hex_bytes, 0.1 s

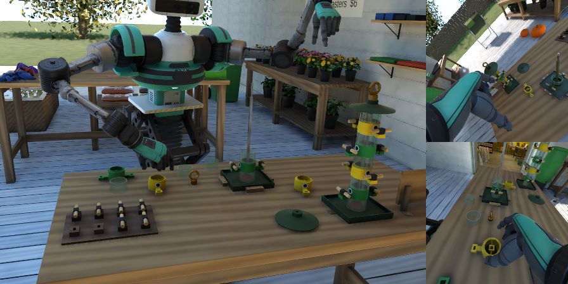R -166 465 1157, 1 90 44, 100 0 -2, 50, tips 15 2 125, 15 92 126, 6 44 74, -10 40 66, -21 39 59. L 368 66 1342, 0 100 -1, -7 1 100, 72, tips 15 12 123, 15 -106 124, 6 -43 74, -10 -40 66, -21 -39 60. Base. Camera 546, 1 31 95, 100 -3 0

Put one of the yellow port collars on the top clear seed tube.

7EF7F482F800800800796800800800800800800800800800800800800800800800800800800800800800416800800800800800800800800800800800800800800800800800800
